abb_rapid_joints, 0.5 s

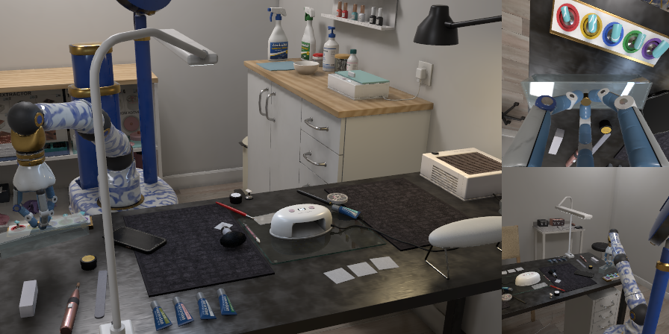R joints 21 52 -44 33 34 103 -111, 549 -325 826, 0 0 -100, 39 92 0, 11, tips 0 -12 146, 12 7 146, -13 7 146. Torso joints 228. Base. Camera 1844 -475 1418, -82 45 -35, 48 88 0
MoveAbsJ [21.3,51.7,-44.3,32.5,34.4,102.8,-111.0], vmax, fine, tool0;
g_MoveTo 11.4;
Set_thumb [0.0,-12.5,146.3];
Set_index [12.1,7.1,146.1];
Set_middle [-12.9,7.0,146.1];
Set_torso [228.3];
Set_base [0.0,0.0,0.0];

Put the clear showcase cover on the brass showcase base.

MoveAbsJ [14.2,44.0,-51.3,45.8,33.7,100.9,-106.6], vmax, fine, tool0;
g_MoveTo 0.0;
Set_thumb [0.0,-5.5,142.3];
Set_index [2.1,2.1,140.1];
Set_middle [-1.9,1.0,140.2];
